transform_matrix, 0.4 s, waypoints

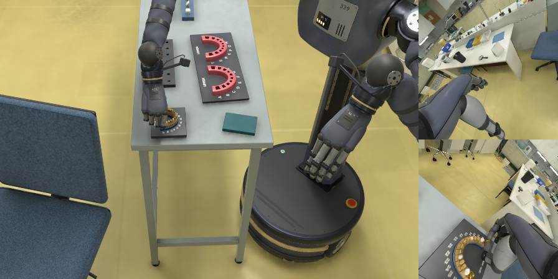R 578 -240 41, 0 -1 -100, 56 83 -1, 0, tips 18 36 107, 18 56 108, 6 43 70, -9 40 63, -21 40 57. L 534 298 334, 0 0 -100, -100 0 0, 96, tips 15 12 123, 21 -106 124, 4 -106 125, -13 -107 122, -28 -104 102. Base. Camera 1223 611 1178, -47 -46 -75, -73 69 3
right matrix: -0.826 0.563 -0.001 0.578 0.563 0.826 -0.006 -0.240 -0.003 -0.006 -1.000 0.041; gripper: 0.000; thumb: 0.018 0.036 0.107; index: 0.018 0.056 0.108; middle: 0.006 0.043 0.070; ring: -0.009 0.040 0.063; little: -0.021 0.040 0.057
left matrix: 0.001 -1.000 -0.001 0.534 -1.000 -0.001 -0.001 0.298 0.001 0.001 -1.000 0.334; gripper: 0.096; thumb: 0.015 0.012 0.123; index: 0.021 -0.106 0.124; middle: 0.004 -0.106 0.125; ring: -0.013 -0.107 0.122; little: -0.028 -0.104 0.102
base: 0.000 0.000 0.000

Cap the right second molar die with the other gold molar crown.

right matrix: -0.826 0.563 -0.001 0.578 0.563 0.826 -0.007 -0.240 -0.003 -0.006 -1.000 0.036; thumb: 0.018 0.037 0.106; index: 0.019 0.055 0.107; ring: -0.010 0.041 0.063
